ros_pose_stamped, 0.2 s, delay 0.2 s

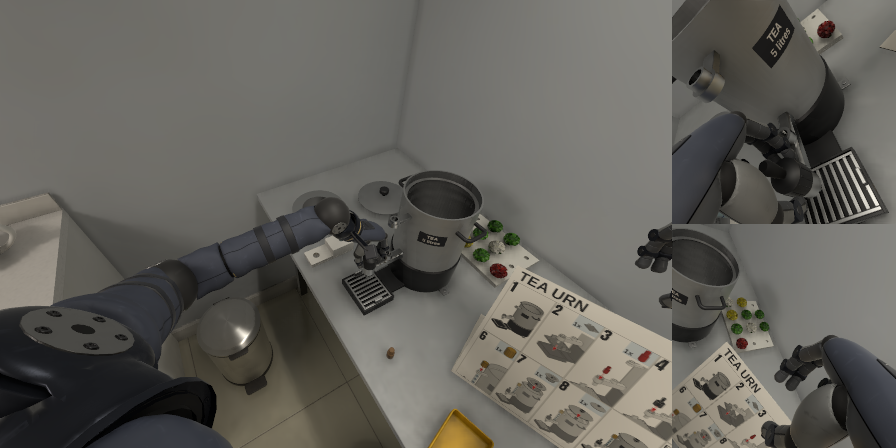R 501 -200 452, 0 0 -100, 98 18 0, 41, tips 15 19 124, 23 75 126, 6 75 126, -10 40 66, -22 39 60. L 572 204 156, -1 0 -100, -91 41 1, 37, tips 15 -19 124, 25 -71 126, 7 -71 126, -10 -42 56, -22 -41 52. Base. Camera 120 41 762, 61 35 -71, 50 -87 0
right_pose: {position: {x: 0.5011, y: -0.1995, z: 0.4521}, orientation: {x: 0.640, y: 0.768, z: -0.001, w: 0.001}}
right_gripper: {position: 0.0406}
right_thumb: {thumb_x: 0.0147, thumb_y: 0.0192, thumb_z: 0.1243}
right_index: {index_x: 0.0233, index_y: 0.0751, index_z: 0.1255}
right_middle: {middle_x: 0.0059, middle_y: 0.0745, middle_z: 0.1257}
right_ring: {ring_x: -0.0098, ring_y: 0.0400, ring_z: 0.0659}
right_little: {little_x: -0.0215, little_y: 0.0391, little_z: 0.0596}
left_pose: {position: {x: 0.5719, y: 0.2036, z: 0.1558}, orientation: {x: 0.541, y: -0.841, z: -0.002, w: 0.005}}
left_gripper: {position: 0.0369}
left_thumb: {thumb_x: 0.0153, thumb_y: -0.0193, thumb_z: 0.1243}
left_index: {index_x: 0.0245, index_y: -0.0713, index_z: 0.1259}
left_middle: {middle_x: 0.0066, middle_y: -0.0710, middle_z: 0.1256}
left_ring: {ring_x: -0.0101, ring_y: -0.0418, ring_z: 0.0562}
left_little: {little_x: -0.0223, little_y: -0.0409, little_z: 0.0515}
base: {forward: 0.0000, left: 0.0000, turn_left: 0.000}

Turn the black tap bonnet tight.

right_pose: {position: {x: 0.5013, y: -0.2000, z: 0.4519}, orientation: {x: 0.640, y: 0.768, z: -0.001, w: 0.001}}
right_thumb: {thumb_x: 0.0149, thumb_y: 0.0192, thumb_z: 0.1243}
right_ring: {ring_x: -0.0098, ring_y: 0.0400, ring_z: 0.0661}
right_little: {little_x: -0.0214, little_y: 0.0390, little_z: 0.0601}
left_pose: {position: {x: 0.5729, y: 0.2027, z: 0.1558}, orientation: {x: 0.812, y: -0.583, z: -0.001, w: 0.002}}
left_thumb: {thumb_x: 0.0154, thumb_y: -0.0208, thumb_z: 0.1243}
left_index: {index_x: 0.0239, index_y: -0.0734, index_z: 0.1259}
left_middle: {middle_x: 0.0066, middle_y: -0.0720, middle_z: 0.1256}
left_ring: {ring_x: -0.0101, ring_y: -0.0408, ring_z: 0.0602}
left_little: {little_x: -0.0213, little_y: -0.0389, little_z: 0.0546}
base: {forward: 0.0001, left: 0.0000, turn_left: 0.000}
